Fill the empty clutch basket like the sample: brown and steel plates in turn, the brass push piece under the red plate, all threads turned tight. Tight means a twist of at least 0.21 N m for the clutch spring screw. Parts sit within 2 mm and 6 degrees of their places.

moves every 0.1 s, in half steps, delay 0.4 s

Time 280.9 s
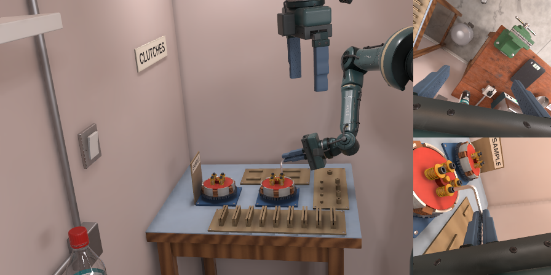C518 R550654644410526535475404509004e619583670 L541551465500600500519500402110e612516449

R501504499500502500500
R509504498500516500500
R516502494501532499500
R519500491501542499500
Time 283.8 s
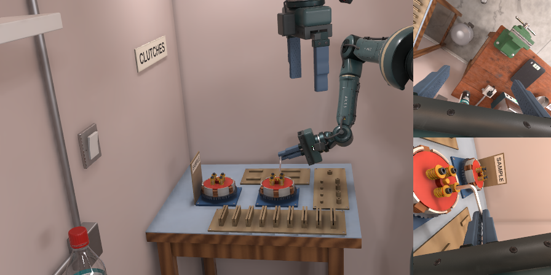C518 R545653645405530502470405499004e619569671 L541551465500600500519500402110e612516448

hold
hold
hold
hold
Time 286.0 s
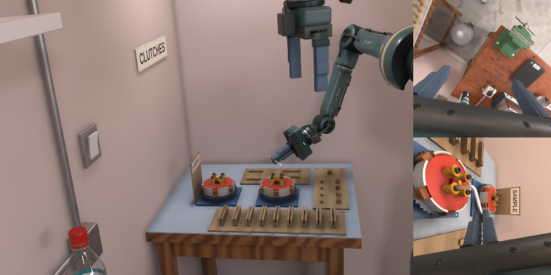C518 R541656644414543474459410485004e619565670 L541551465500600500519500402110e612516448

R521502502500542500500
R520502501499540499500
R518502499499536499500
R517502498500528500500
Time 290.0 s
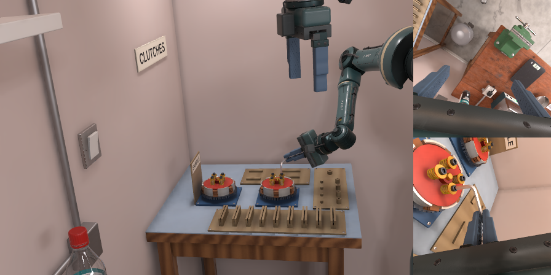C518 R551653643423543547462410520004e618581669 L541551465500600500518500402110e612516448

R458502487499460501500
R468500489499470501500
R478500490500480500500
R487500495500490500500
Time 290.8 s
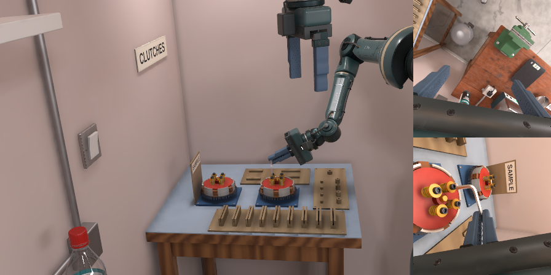C518 R537654639410543508457410501004e618573670 L541551465500600500519500402110e612516448

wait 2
R500502500499500496500
R501504499499498493500
hold
R500502500499500499500
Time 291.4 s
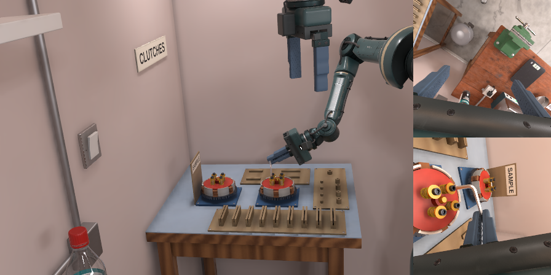C518 R537654639410543508457410501004e618573670 L541551465500600500519500402110e612516448

R500504500
R500504500
R500506500
R500506500
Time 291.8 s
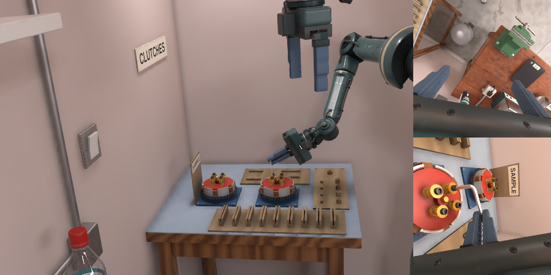C518 R537654639411546507454411501004e618572670 L541551465500600500519500402110e612516448

R500506500
R500504500501502499500
R506502500500512500500
R513500499500524500500
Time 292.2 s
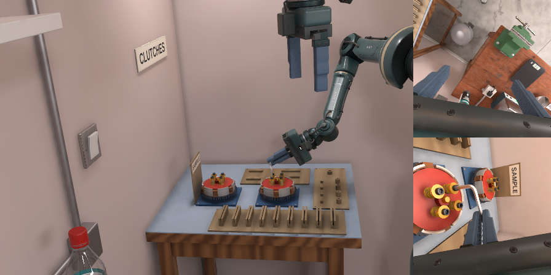C518 R537655639411546507454411501004e618573670 L541551465500600500519500402110e612516448

R517502498500532500500
R519502497500536500500
R520502495499538499500
R520502495499536499500
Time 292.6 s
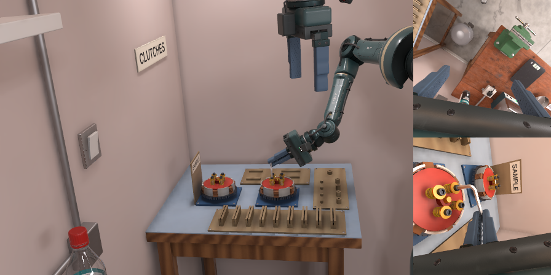C518 R538656639412546515454411505004e618576670 L541551465500600500519500402110e612516448

R519502494499530499500
R516502494500524500500
R512502495500514500500
R506502497499504499500
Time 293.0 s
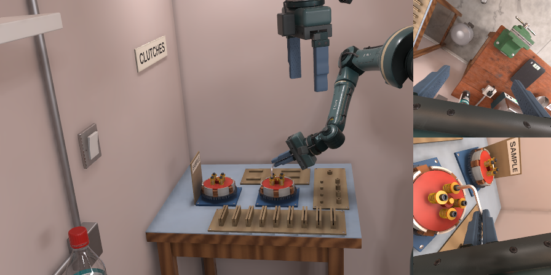C518 R542656638421546541458411519004e616586668 L541551465500600500519500402110e612516448

hold
hold
hold
R509502495499512499500
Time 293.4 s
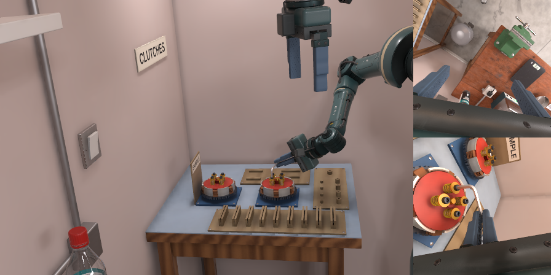C518 R543656638425546547460411522004e616591667 L541551465500600500519500402110e612516448

R513502494499522499500
R513502491500522500500
R512502492500518500500
R507502493497512500500
hold
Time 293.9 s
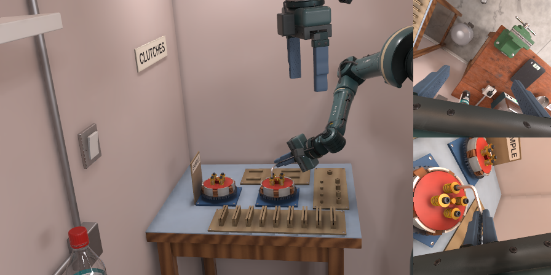C518 R544656637429546553462411526004e615594665 L541551465500600500519499402110e612516448

hold
hold
hold
R500500500497494497500
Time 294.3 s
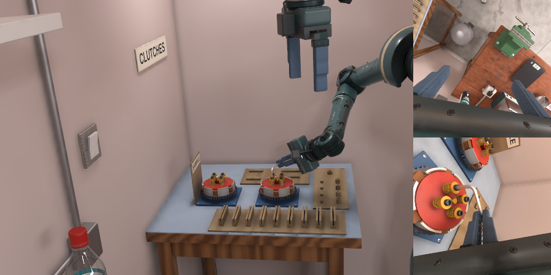C518 R545656637434546559465411529004e614599664 L541551465500600500518499402110e612516448

R496500501497488494500
R494500503499488496500
R494500503499490496500
R497496503
R499490501500498500500
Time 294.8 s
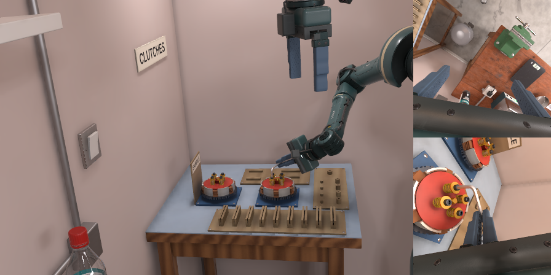C518 R544656637432548556461412528004e614596665 L541551465500600500519500402110e612516448

R499486501
R499486501500496500500
R497492503500482500500
R493498504500468500500
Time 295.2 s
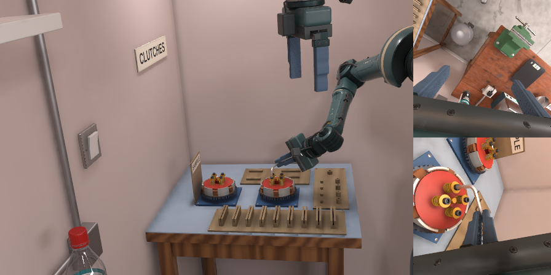C518 R544655638431549553459413527004e615593666 L541551465500600500519500402110e612516448

R490500504500452500500
R489500502499442501500
R487498501499438501500
R489500497500438500500
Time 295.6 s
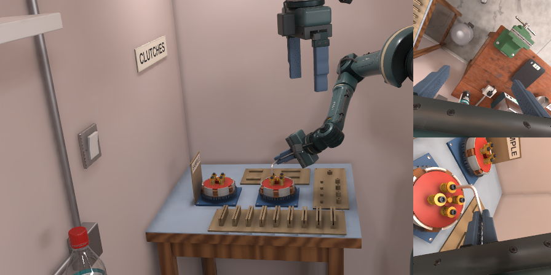C518 R542653638423549540455413519004e616585668 L541551465500600500519500402110e612516448

R489500491500440500500
R491502490500444500500
R492502491500454500500
R496500493499468499500
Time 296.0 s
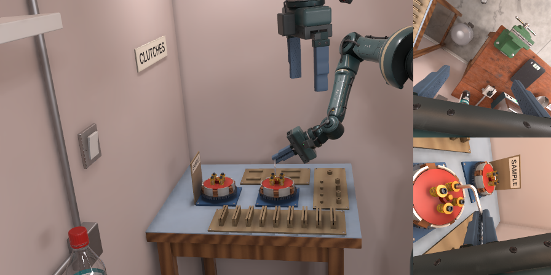C518 R540653638413548506452413499004e619568671 L541551465500600500519500402110e612516448

R499500496499484499500
R499500499500494500500
hold
hold
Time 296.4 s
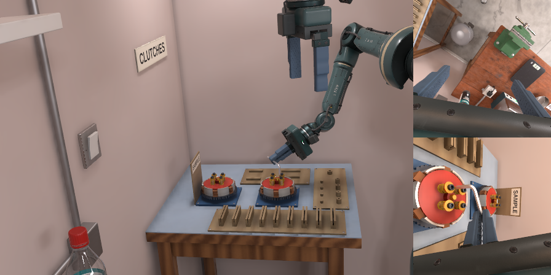C518 R539653637416549477454413483004e619563670 L541551465500600500519500402110e612516448

hold
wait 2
R501504499501500499500
R501508499503498497500
R500508500
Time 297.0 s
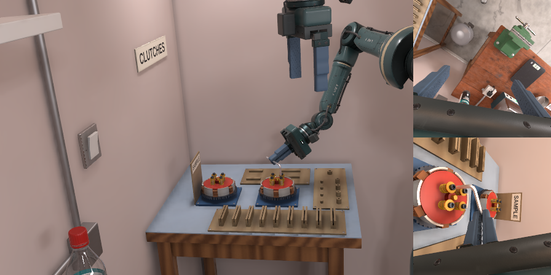C518 R539653637417549475454413482004e619563670 L541551465500600500519500402110e612516448

R500506500
R500506500
R500506500
R500506500
R500504500501502499500
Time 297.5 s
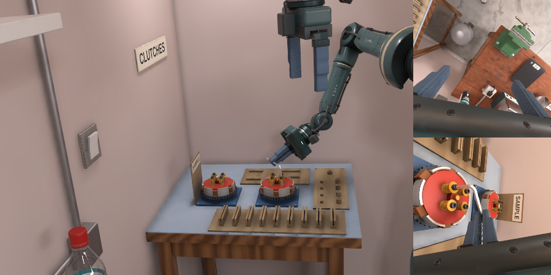C518 R539655636418551475453414480004e619564670 L541551465500600500519500402110e612516448

R506502503500514500500
R513500505500526500500
R515500505500532500500
R518502505501534499500
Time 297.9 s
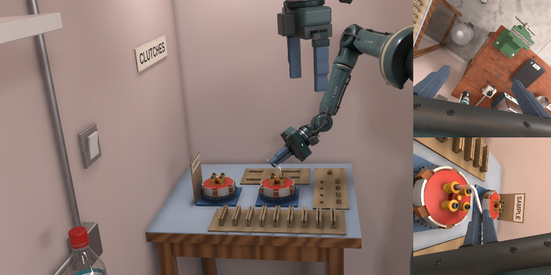C518 R539656636417551475453414480004e619565671 L541551465500600500519500402110e612516448

R518502505500536500500
R520502504499536499500
R518502502500530497500
R514502501500522497500
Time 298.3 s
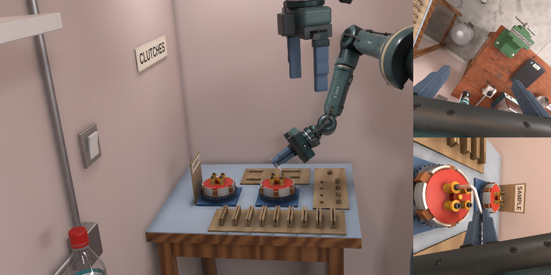C518 R541656637414550492451414490004e619567671 L541551465500600500519500402110e612516448

R508502500500512500500
hold
hold
hold
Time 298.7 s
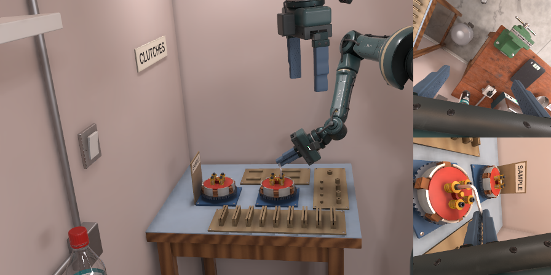C518 R545656638415550514449414502004e618572671 L541551465500600500519500402110e612516448

hold
R507502499501512499500
R513502499500526497500
R516502497499532499500
R517502495500534500500
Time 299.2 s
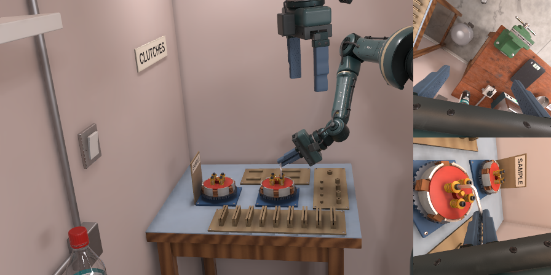C518 R545656638415550517450414504004e618572670 L541551465500600500519500402110e612516448

R517502492500536500500
R517502492499536499500
R515502492499530499500
R512502492500524500500
